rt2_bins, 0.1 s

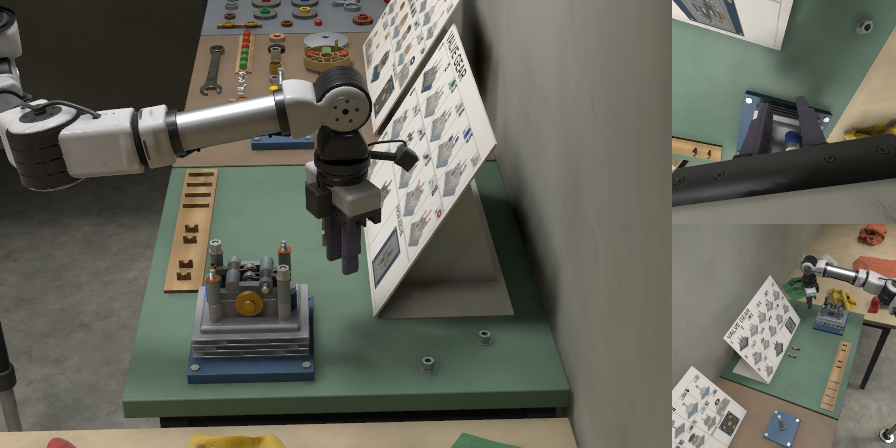R 770 -319 115, -1 0 -100, 50 -87 0, 28. Base. Camera 749 -1532 890, 1 86 -51, 100 -2 -1

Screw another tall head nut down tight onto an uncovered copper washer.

0 128 128 121 128 128 144 190 128 128 128
